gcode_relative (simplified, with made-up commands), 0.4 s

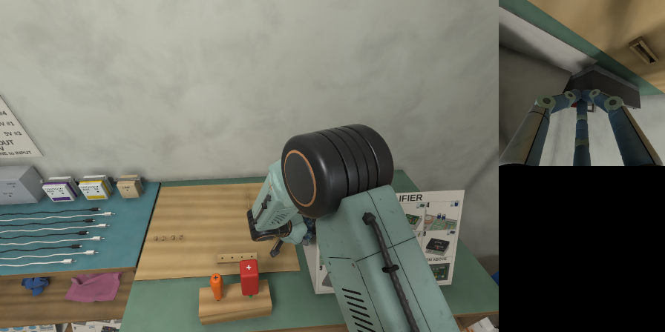R 513 11 80, 37 -63 -69, 93 27 25, 2, tips 0 -10 147, 6 4 147, -9 5 147. Base. Camera 55 209 762, 75 -1 -66, -2 -100 0

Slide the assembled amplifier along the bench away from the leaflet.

G91 G1 X4.7 Y-10.6 Z-13.6 A0.0 B0.0 C0.0 S0.0
M100 (thumb) 0.0 4.6 -2.2
M100 (index) -5.4 -3.2 -3.3
M100 (middle) 5.9 -3.5 -3.5
